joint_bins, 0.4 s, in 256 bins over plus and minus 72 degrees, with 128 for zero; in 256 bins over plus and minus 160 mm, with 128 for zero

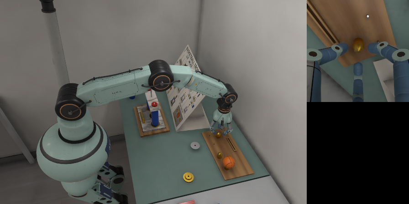R joints 4 66 49 0 58 -126, 661 -45 60, 0 -1 -100, -53 85 -1, 40, tips 0 -28 147, 24 14 146, -24 14 147. Torso joints 291. Base. Camera 173 -779 1010, 14 73 -66, 97 -22 -4

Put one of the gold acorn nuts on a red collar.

128 134 124 128 125 128 71 128 128 128 128 128 128 128 128 128 128 128 128 128
